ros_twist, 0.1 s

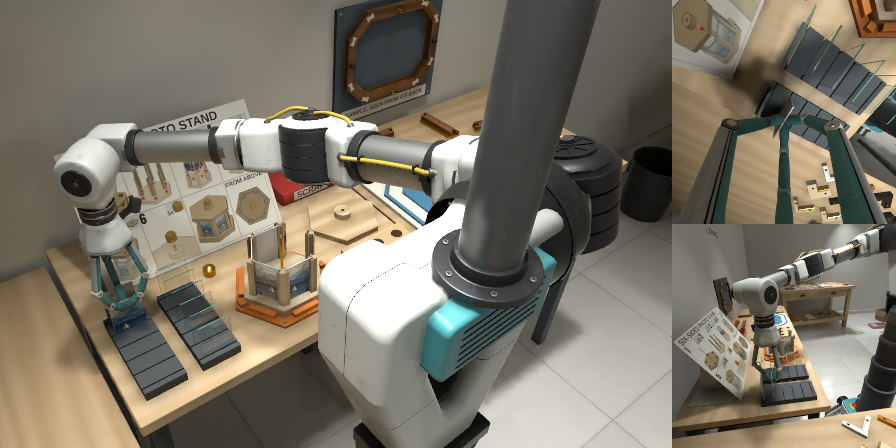R 609 132 93, -3 0 -100, -100 4 3, 1, tips 0 -7 200, 5 4 200, -6 4 200. Camera -220 324 937, 59 -49 -64, -62 -78 3

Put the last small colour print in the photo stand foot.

twist: {linear: {x: 0.001, y: -0.003, z: 0.037}, angular: {x: -0.02, y: -0.03, z: 0.05}}
gripper: {position: 0.013}
thumb: {thumb_x: 0.000, thumb_y: 0.032, thumb_z: -0.016}
index: {index_x: -0.045, index_y: -0.030, index_z: -0.024}
middle: {middle_x: 0.047, middle_y: -0.031, middle_z: -0.024}
